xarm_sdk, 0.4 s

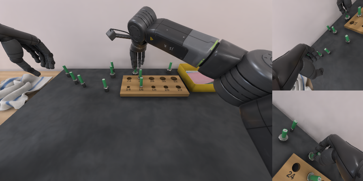R 721 11 65, 0 0 -100, 99 12 0, 2, tips 16 38 124, 21 52 125, 4 59 126, -13 50 122, -28 52 109. L 543 311 152, 0 0 -100, -98 20 0, 31, tips 15 -24 124, 21 -70 125, 4 -70 126, -13 -70 122, -28 -73 109. Base. Head 0 22. Camera 274 2 305, 73 0 -68, 0 -100 0
right.set_servo_cartesian([721.0, 11.1, 65.4, 179.9, 0.1, 97.1])
right.set_gripper_position(19)
right.move_thumb(15.6, 38.0, 124.1)
right.move_index(21.1, 51.5, 125.0)
right.move_middle(3.7, 58.8, 125.5)
right.move_ring(-12.8, 50.2, 121.9)
right.move_little(-27.8, 52.1, 109.1)
left.set_servo_cartesian([543.4, 310.6, 152.0, 179.9, -0.1, -101.3])
left.set_gripper_position(279)
left.move_thumb(15.1, -23.6, 124.1)
left.move_index(20.7, -69.8, 125.2)
left.move_middle(3.9, -70.3, 125.7)
left.move_ring(-12.5, -70.4, 122.0)
left.move_little(-28.0, -73.2, 109.4)
base.move(0.0, 0.0, 0.0)
head.move(0.1, 21.8)

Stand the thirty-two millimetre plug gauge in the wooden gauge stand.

right.set_servo_cartesian([720.8, 10.9, 80.5, 179.8, 0.1, 97.2])
right.set_gripper_position(0)
right.move_thumb(16.1, 45.2, 122.0)
right.move_index(20.7, 48.8, 124.0)
right.move_middle(4.1, 53.9, 123.5)
right.move_ring(-12.8, 50.1, 121.9)
right.move_little(-27.7, 52.0, 109.1)
left.set_servo_cartesian([543.3, 310.7, 152.1, 179.9, -0.1, -101.3])
left.set_gripper_position(276)
left.move_thumb(15.3, -23.6, 123.9)
left.move_index(20.7, -69.2, 125.1)
left.move_ring(-12.6, -70.9, 122.0)
left.move_little(-27.9, -73.0, 109.4)
base.move(-0.1, 0.0, 0.0)
head.move(0.0, 21.9)
